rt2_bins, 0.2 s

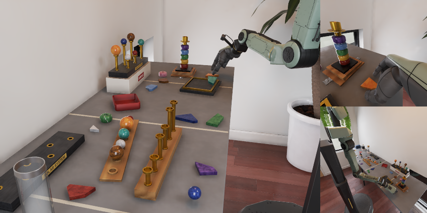R 386 -465 42, 49 3 -87, 8 -100 1, 34, tips 20 19 149, 20 93 149, 8 52 89, -13 49 79. Base. Camera 431 1057 452, 14 -91 -38, -99 -16 0

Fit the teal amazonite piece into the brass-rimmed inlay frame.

0 131 150 134 130 128 128 180 128 128 128 128 128 128 128 128 128 128 128 128 128 128 128
